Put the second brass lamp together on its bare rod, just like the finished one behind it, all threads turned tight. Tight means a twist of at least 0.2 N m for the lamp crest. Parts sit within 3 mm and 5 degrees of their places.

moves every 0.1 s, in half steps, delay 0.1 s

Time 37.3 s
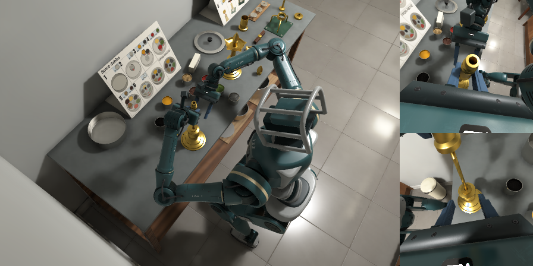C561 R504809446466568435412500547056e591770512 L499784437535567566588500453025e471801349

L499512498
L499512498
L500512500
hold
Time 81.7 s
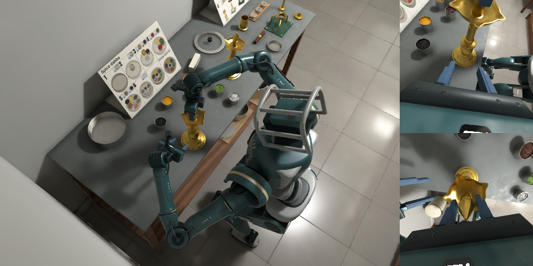C561 R498789434500600500504500600042e563744470 L484809408535567566588500453051e484811311

R500500500500388500500
R500500500500388500500e491516511
R500500500500388500500
R500500500497388500500
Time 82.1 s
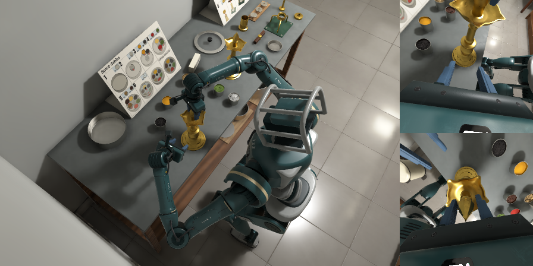C561 R498789434500600500429500570042e560749473 L484809408535567566588500453051e484811311

R500500500497388500500
R500500500498388501500
R502500499500388500500
R500500500500388500500e493514501
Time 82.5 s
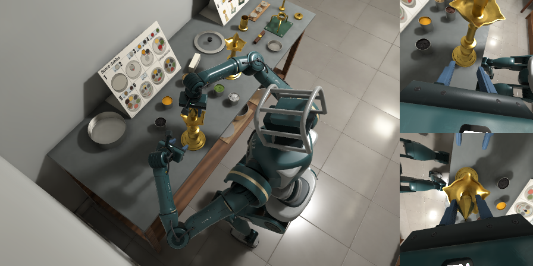C561 R498789434500600500401500484042e558754475 L484809408535567566588500453051e484811311

R499502498500388500500
R499500498498386501500e497504500
R500500500498386501500e500498500
R501500502500388500500
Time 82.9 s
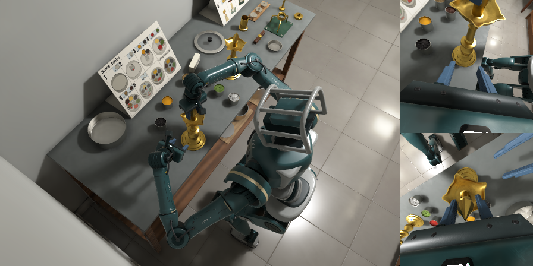C561 R498789434500600500446500416042e557755475 L484809408535567566588500453051e484811311

R500500500500388500500e500500500
R500500500500388500500
R500498500498388501500e497506503
R500502500498394501500
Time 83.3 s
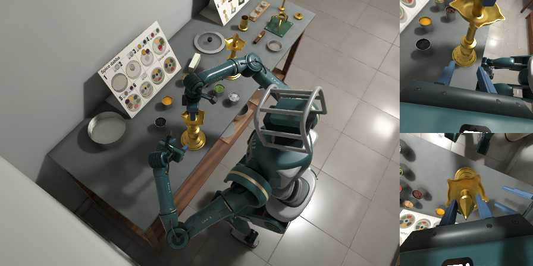C561 R498789434500600500516499401042e556756475 L484809408535567566588500453051e484811311

R500500500500434500500
R500500500500476500500
R500500500500496500500
R500500500500500500477
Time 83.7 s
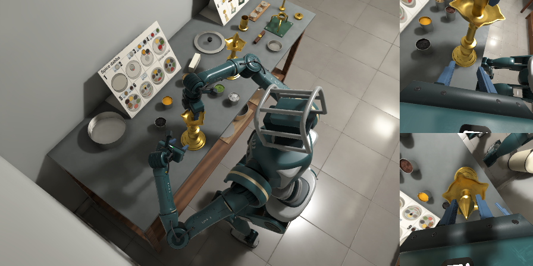C561 R498789434500600499544499410042e556757476 L484809408535567566588500453051e484811311

R500500500
hold
hold
hold
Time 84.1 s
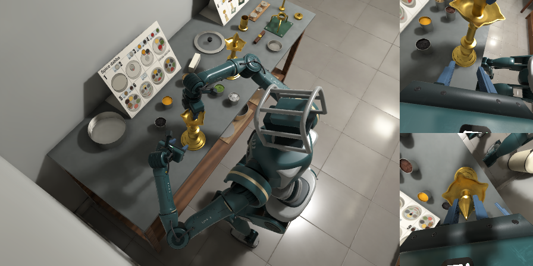C561 R498789434500600499544499410031e556757476 L484809408535567566588500453051e484811311

hold
R500500500502546499500
R500500500502592499500
R500500500502612499500
R500500500503612500500e512478495
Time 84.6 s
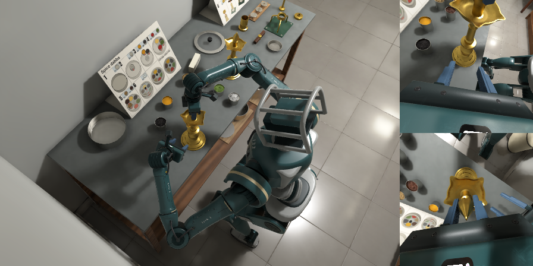C561 R498789434500600499492499400031e557756475 L484809409535567566588500453051e484811311

R500500500503612500500
R500500500502612499500
R500500500502612499500
R500500500503612497500e511476485
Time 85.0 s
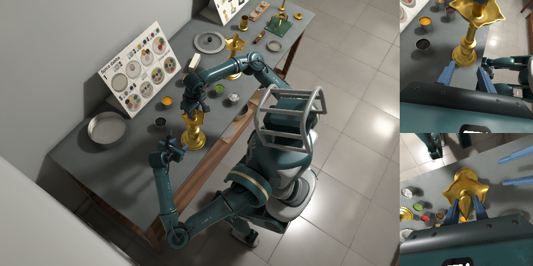C561 R498789435499600499415499447031e559751475 L484809409535567566588500453051e484811311

R500500500503614497500
R500500500502612499500
R499500498500612497500
R499500498500612497500e510476481
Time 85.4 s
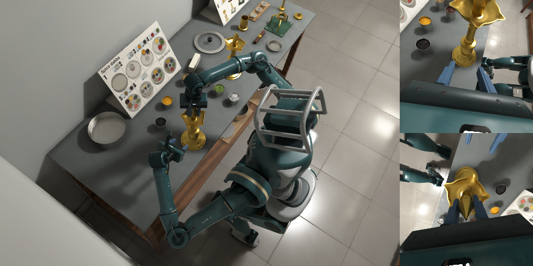C561 R498789435500600500404500528031e561747472 L484809409535567566588500453051e484811311

R499500498502612499500
R497500500500614500500
R497500500500612500500
R497500500501612502500
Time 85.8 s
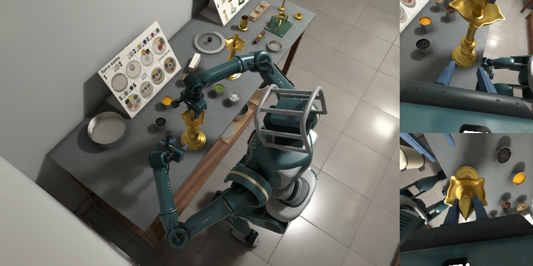C561 R498789434500600499447501585031e564742469 L484809408535567566588500453051e484811311

R497500500503612500500e513476475
R497500500503612500500
R497500503503614500500
R497500503503612500500e511478470
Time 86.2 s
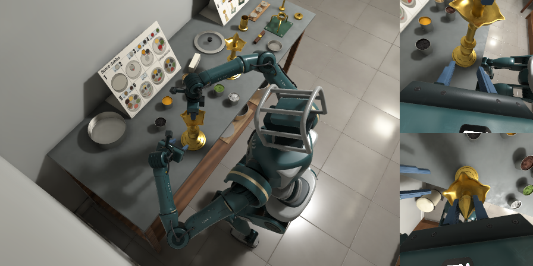C561 R498789434500600499537501593031e566737464 L484809408535567566588500453051e484811311

R497500503502612499500
R497500503503612497500
R497500503503614497500e503490476
R497500503503614497500
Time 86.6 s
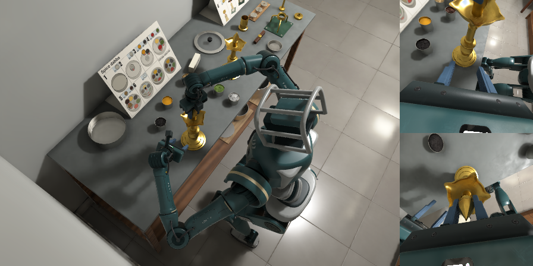C561 R498789434500600499589500545031e569734459 L484809408535567566588500453051e484811311

R498502504502612499500e502496490
R498502504502612499500e498502501
R498502504502612499500e495504504
R498502504502606499511e497502497
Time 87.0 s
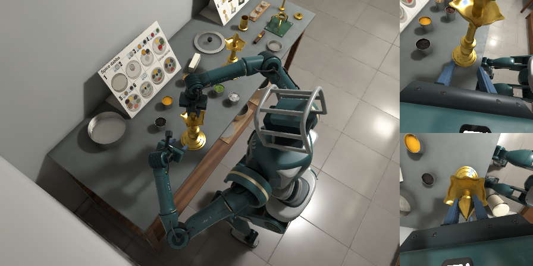C561 R498789434500600499593500464031e569733457 L484809408535567566588500453051e484811311

R500500503502568499500
R500500503502518499500
R500500500499458498500
R500502500499412498500
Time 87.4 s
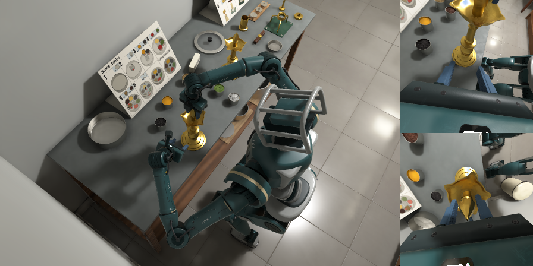C561 R498789434500600500586500449042e569734458 L484809408535567566588500453051e484811311

R500502500500392500500
R500500500498388501500
R500500500498388501500
R500500500500388500500
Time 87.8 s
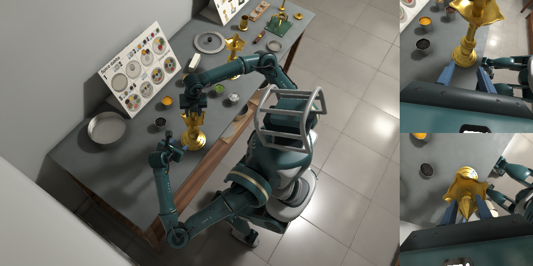C561 R498790435500600500593500537042e566738465 L484809409535567566588500453051e484811311

R500500497500388500500
R500500500498388501500
R501500502498388501500e493516519
R500500500500390500500
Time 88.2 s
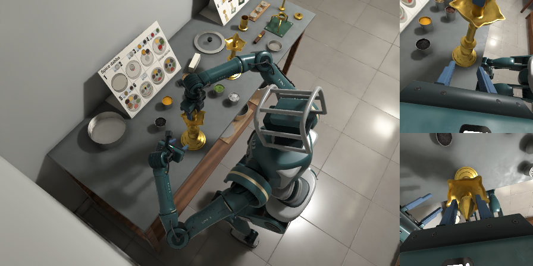C561 R498790435500600499544501590042e564742469 L484809409535567566588500453051e484811311

R499500498500390500500
R500502500500388500500
R500500500498388501500
R500500500497388500500
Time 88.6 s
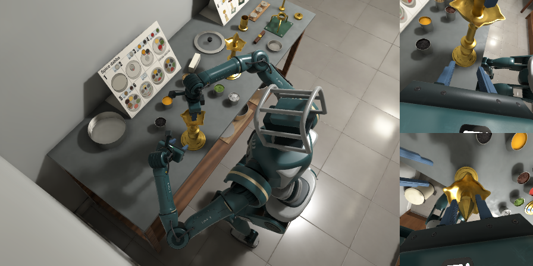C561 R498789434500600500454500589042e561747472 L484809408535567566588500453051e484811311

R500500500500388500500
R500500500500390500500e491514505
R500500500500390500500
R500500500498388501500
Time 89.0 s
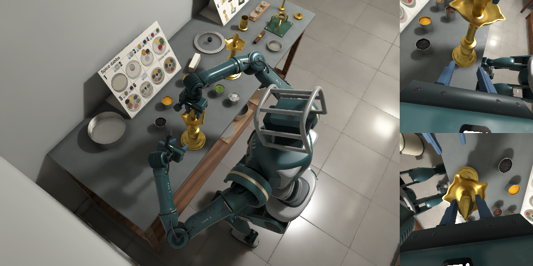C561 R498789434500600500404500527042e559751474 L484809408535567566588500453051e484811311

R500502500498388501500
R500500500500396500500
R500500500500434500500
R499500498500476500500
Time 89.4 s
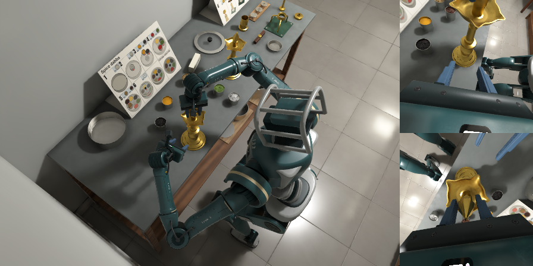C561 R498790434500600499405500467042e557755476 L484809408535567566588500453051e484811311

R500500500
R502500499500500500477
hold
hold
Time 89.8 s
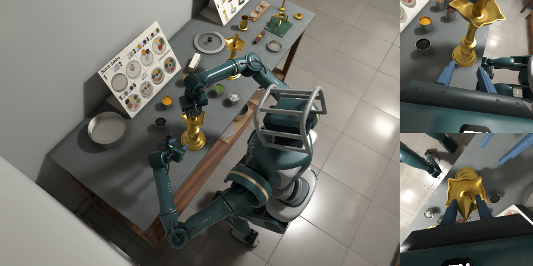C561 R498790434500600500406500467032e557755476 L484809408535567566588500453051e484811311

hold
hold
hold
R498500501500548500500
R498500501502594499500e509480492
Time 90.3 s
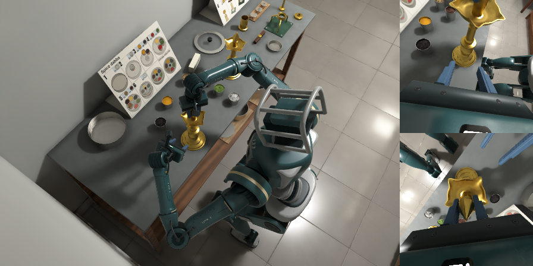C561 R498790434500600500404500470031e557755476 L484809408535567566588500453051e484811311

R498500501502612499500
R498500501502612499500
R498500501502612499500
R498500501502614499500
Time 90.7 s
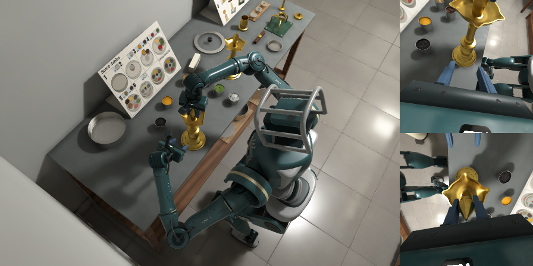C561 R498790434500600500413500550031e559750474 L484809408535567566588500453051e484811311

R498500501500614500500e511476488
R498500501500614500500
R498500501500614500500
R498500501502608499500
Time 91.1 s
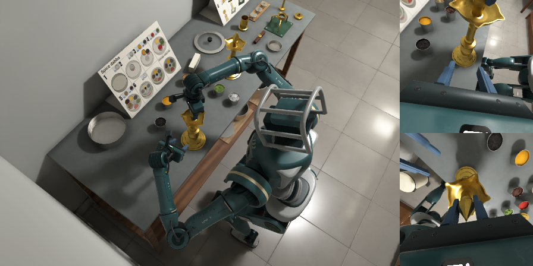C561 R498790434500600500490500599031e562746472 L484809408535567566588500453051e484811311

R498500501502586499500
R498500501500564500500
R498500501501554502500
R498500501503552500500e508484485
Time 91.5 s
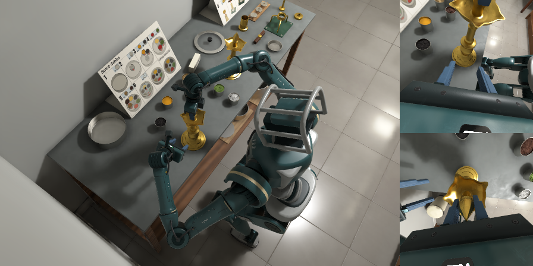C561 R498790434500600499537501593031e563743470 L484809408535567566588500453051e484811311

R498500501502550499500
R498500501502550499500
R498500501502550499500
R498500501502550499500
